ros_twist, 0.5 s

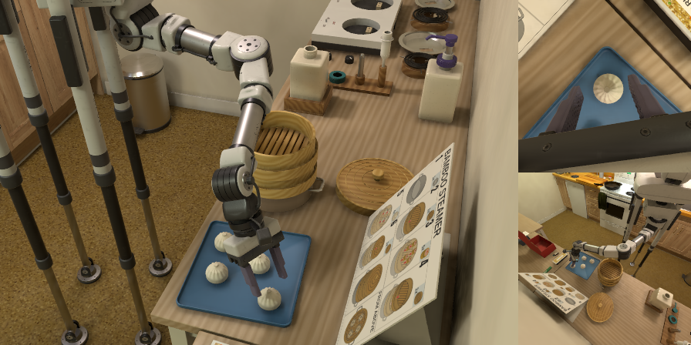R 553 -635 74, 28 -35 -89, -78 -62 0, 60. Base. Camera 537 -1369 972, 0 77 -64, 100 -3 -3

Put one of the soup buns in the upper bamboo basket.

twist: {linear: {x: -0.001, y: 0.000, z: -0.075}, angular: {x: 0.00, y: 0.00, z: 0.00}}
gripper: {position: 0.060}
cmd_vel: {linear: {x: 0.000, y: 0.000}, angular: {z: 0.000}}
